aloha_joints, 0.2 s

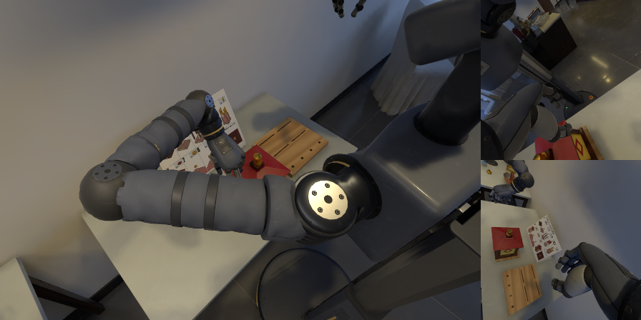R joints 111 60 -71 96 114 -89 -10, 481 -250 1459, 0 0 -100, 57 82 0, 20, tips 15 30 124, 21 64 126, 4 65 125, -12 65 121, -27 67 109. L joints 103 58 -112 115 125 -94 -118, 339 255 1174, 0 -1 -100, 98 17 0, 41, tips 15 -19 124, 24 -74 126, 6 -75 125, -10 -41 66, -22 -39 59. Torso joints 900. Base. Camera -34 435 1795, 52 -32 -79, -53 -85 0
[1.803, 1.020, -1.957, 2.008, 2.185, -1.640, -2.052, 0.42, 0.015, -0.019, 0.124, 0.024, -0.074, 0.126, 0.006, -0.075, 0.125, -0.010, -0.041, 0.066, -0.022, -0.039, 0.059, 1.931, 1.046, -1.235, 1.671, 1.991, -1.550, -0.174, 0.21, 0.015, 0.030, 0.124, 0.021, 0.064, 0.126, 0.004, 0.065, 0.125, -0.012, 0.065, 0.121, -0.027, 0.067, 0.109, 0.900, 0.000, 0.000, 0.000]

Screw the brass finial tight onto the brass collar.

done
